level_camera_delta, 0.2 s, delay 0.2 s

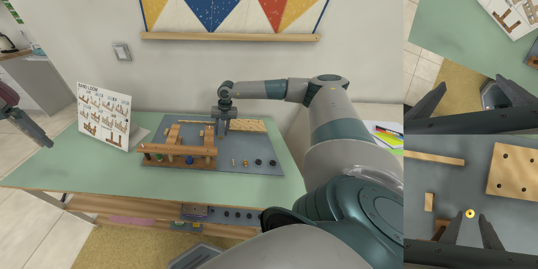R 114 531 575, 1 100 -1, 100 -1 -8, 42. L -568 328 271, 0 100 0, 88 0 47, 128. Base. Head -28 43. Camera 580, 0 69 73, 100 0 0

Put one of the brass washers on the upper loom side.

R500509500500500500500 L500500500 B500500500
